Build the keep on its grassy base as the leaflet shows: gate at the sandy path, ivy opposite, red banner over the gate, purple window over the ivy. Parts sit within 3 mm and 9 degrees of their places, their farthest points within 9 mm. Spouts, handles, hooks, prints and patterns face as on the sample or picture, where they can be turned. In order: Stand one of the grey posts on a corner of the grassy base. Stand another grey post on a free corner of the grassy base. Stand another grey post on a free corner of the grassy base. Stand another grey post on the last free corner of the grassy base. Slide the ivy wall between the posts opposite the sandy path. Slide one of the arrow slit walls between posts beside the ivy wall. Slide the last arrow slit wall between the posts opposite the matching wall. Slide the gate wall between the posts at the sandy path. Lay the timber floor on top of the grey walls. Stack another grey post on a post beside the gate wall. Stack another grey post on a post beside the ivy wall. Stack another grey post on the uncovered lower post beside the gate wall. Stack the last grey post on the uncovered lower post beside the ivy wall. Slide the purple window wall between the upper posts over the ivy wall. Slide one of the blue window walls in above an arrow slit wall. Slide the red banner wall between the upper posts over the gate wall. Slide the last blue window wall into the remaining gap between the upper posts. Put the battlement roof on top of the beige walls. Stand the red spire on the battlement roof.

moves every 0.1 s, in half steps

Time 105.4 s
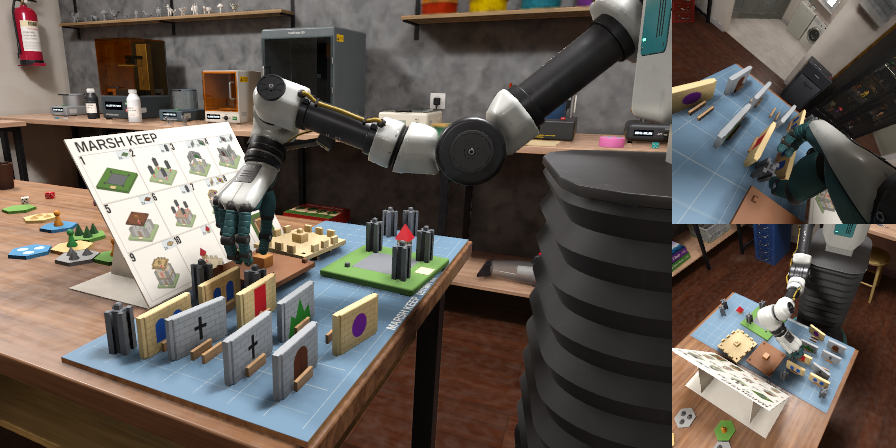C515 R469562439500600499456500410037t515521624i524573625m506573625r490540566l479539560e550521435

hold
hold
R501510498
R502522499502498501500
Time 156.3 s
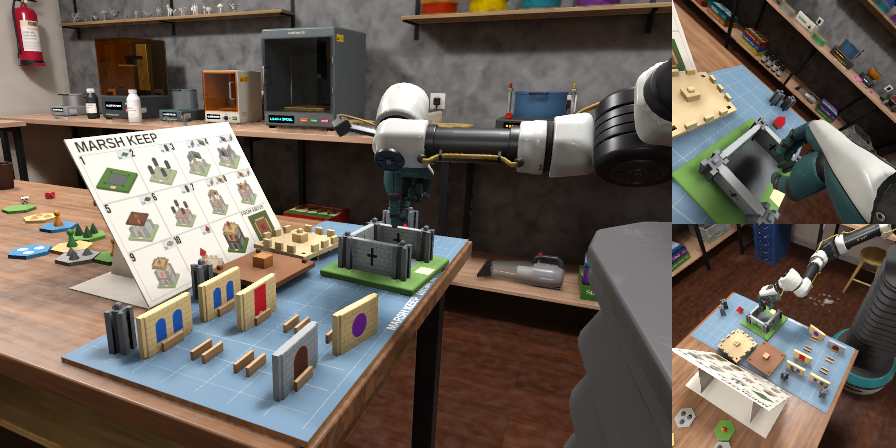C515 R528557471497600504526497596024t515527624i523566625m507567625r490540564l479539558e592512401

R461498413498462499500l500500502
R461498413498462499500r500500501
R461498413498460499500
R461498413498460499500
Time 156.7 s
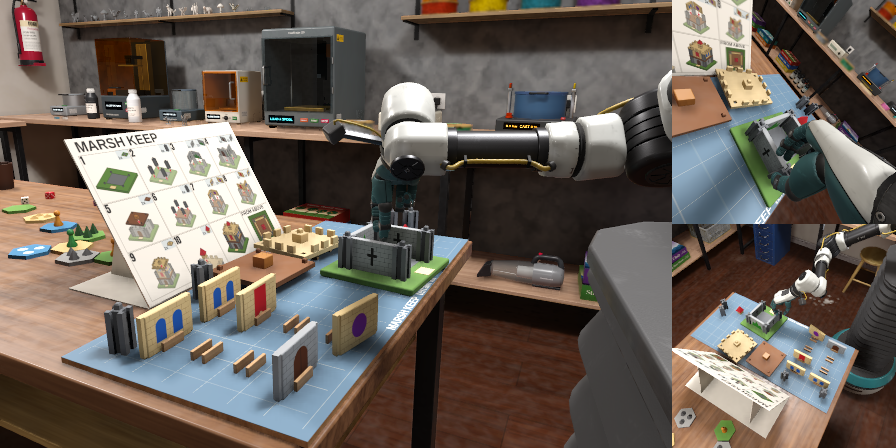C515 R520557453497600503498497600024t515527624i523566625m507567625r490540566l479539559e599513399

R461498413498462499500
R461498413498462499500
R461496413499462498500
R461498413499462498500
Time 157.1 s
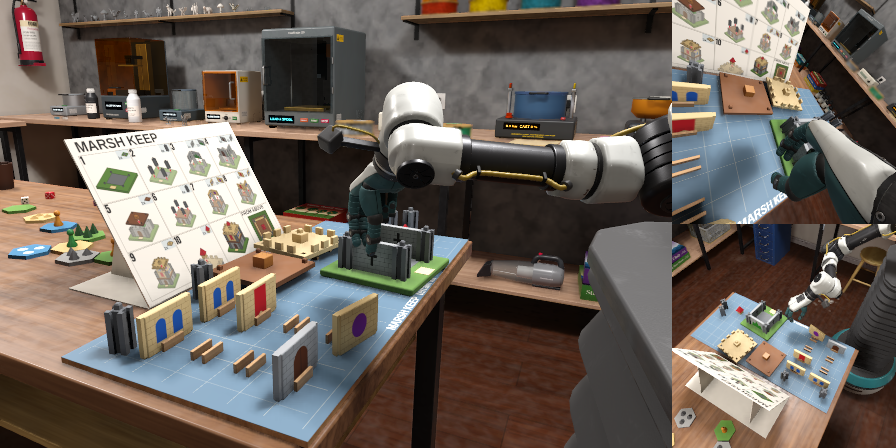C515 R512557434498600501469498595024t515527624i523566625m507567625r490540566l479539559e599521392

R460498415500462500500
R461498413500460500500
R460498415500462500500
R461498413498462499500
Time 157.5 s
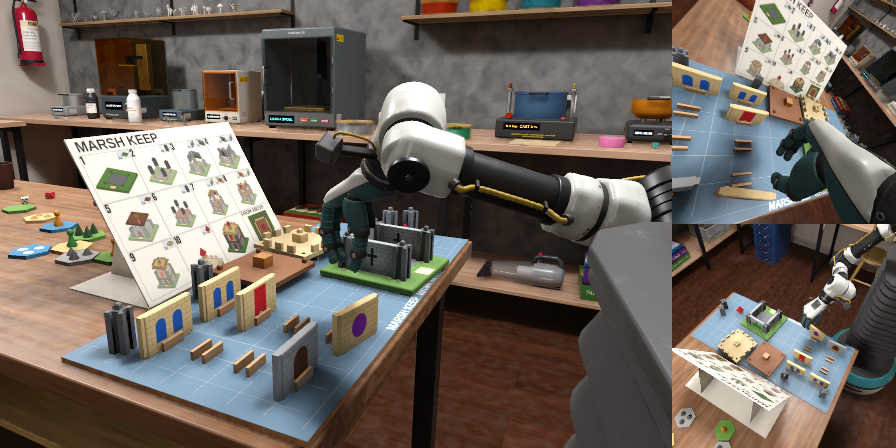C515 R504557416498600501443498582024t515527624i523566625m507567625r490540566l479539559e593534378

R463498414499462498500
R462498416501462498500
R461500413500462500500
R462504416500462500500
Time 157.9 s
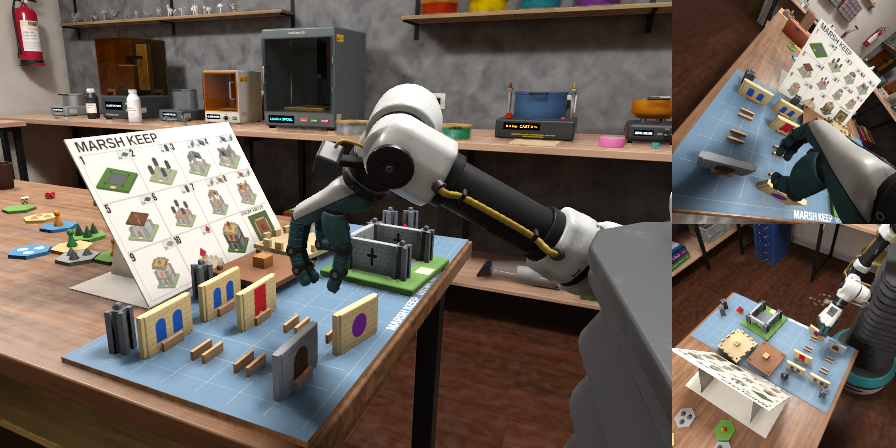C515 R495557397499600500422499563024t515527624i523566625m507567625r490540566l479539559e583544359

R466508423501464498500
R475516443500472500500
R486522464500482500500
R494516486
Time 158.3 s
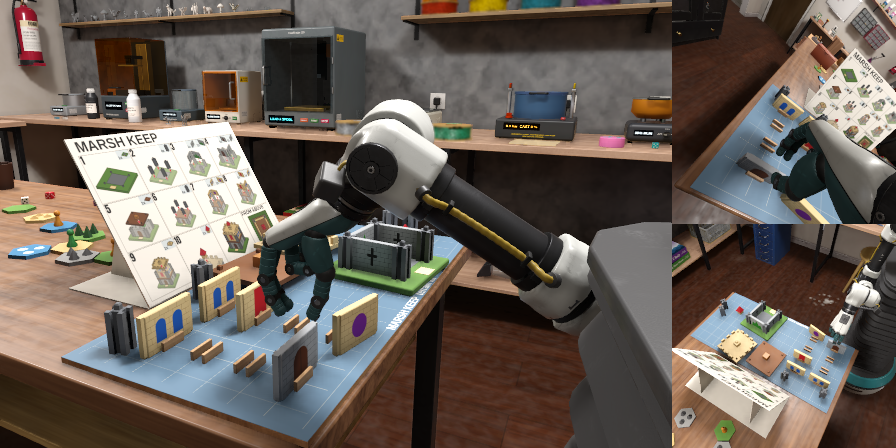C515 R490561385500600501411500545024t515527624i523566625m507567625r490540566l479539559e577547345

hold
hold
hold
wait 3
R500498500
